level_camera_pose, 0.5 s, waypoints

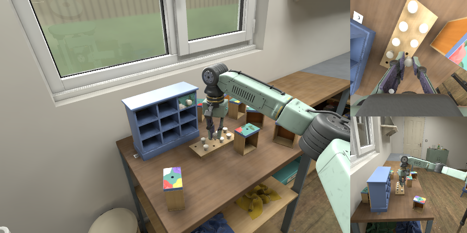R 118 450 640, 1 100 0, 87 0 -49, 19. Base. Camera 528, -5 48 87, 100 10 0
R530612410501600500587500451019 B500500500

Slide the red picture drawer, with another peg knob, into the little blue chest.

R552592408500600500587501451000
